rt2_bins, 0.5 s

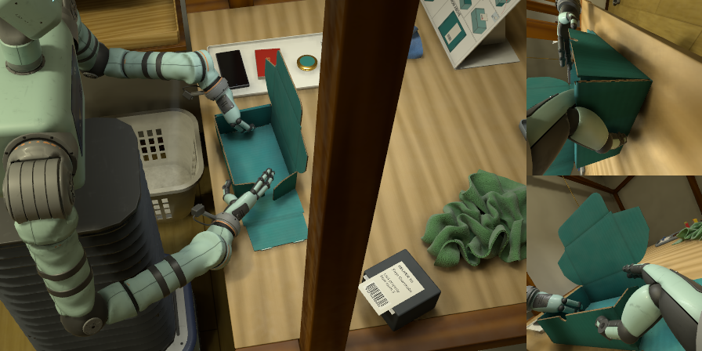R 392 -28 864, -3 98 -18, 98 7 18, 81, tips 12 15 101, 20 113 90, 3 117 96. L 441 179 816, 57 13 -81, -19 98 2, 6, tips 9 -29 104, 17 -47 103, 3 -48 105. Base. Camera 309 -953 2082, 9 60 -79, 99 -17 -1

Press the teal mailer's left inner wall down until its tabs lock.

0 127 111 141 128 128 128 51 128 119 131 126 100 141 128 97 135 129 128 132 126 127 126 255 128 123 126 128 132 126 128 130 127 128 128 128
